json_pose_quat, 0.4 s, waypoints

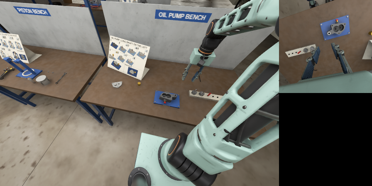R 488 -71 229, 0 0 -100, 1 100 0, 50. Base. Camera -10 151 671, 56 13 -82, 22 -98 0
{"arm": {"position": [0.488, -0.071, 0.229], "rotation": [0.002, -0.003, -1.000, 0.000], "gripper": 0.050}, "base": [0.000, 0.000, 0.000]}

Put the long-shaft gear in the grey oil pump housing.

{"arm": {"position": [0.538, -0.200, 0.135], "rotation": [-0.001, -0.003, -1.000, 0.003]}}
